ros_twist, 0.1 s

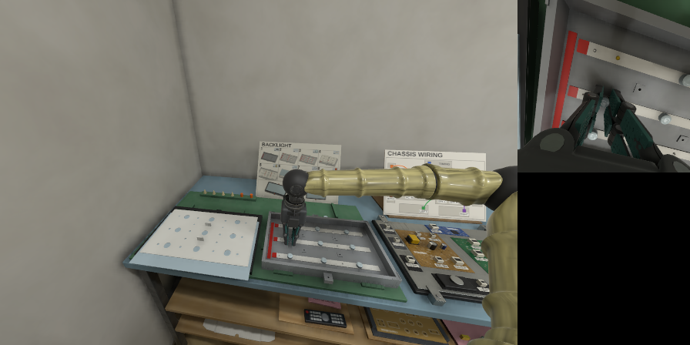R 576 -188 42, 1 0 -100, -28 -96 0, 14. Base. Head -8 27. Camera 140 -13 544, 88 -12 -46, -13 -99 0

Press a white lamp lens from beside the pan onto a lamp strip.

twist: {linear: {x: 0.000, y: 0.000, z: 0.039}, angular: {x: 0.00, y: 0.00, z: 0.00}}
gripper: {position: 0.008}
cmd_vel: {linear: {x: 0.000, y: 0.000}, angular: {z: 0.00}}
head: {pan: 0.00, tilt: 0.00}
